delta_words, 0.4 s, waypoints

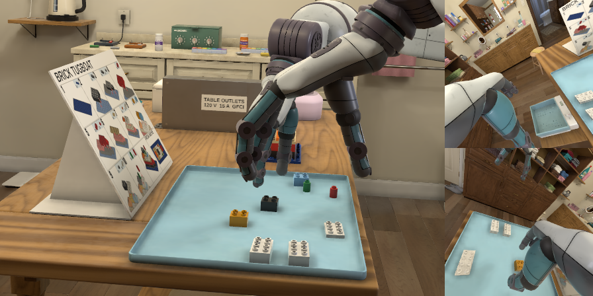R 98 335 1275, 0 100 0, -52 0 -86, 46, tips 21 13 153, 22 103 155, 9 54 92. L 112 224 895, 0 100 0, 100 0 7, 119, tips 22 14 152, 30 -130 154, 6 -130 154. Base. Camera 438, 1 23 97, 100 -4 0

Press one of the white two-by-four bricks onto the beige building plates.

R left 19 down 27 near 138 ccw 18 close 1t501500499i499499500m500500500 L up 1 tipaway 0 B500500500
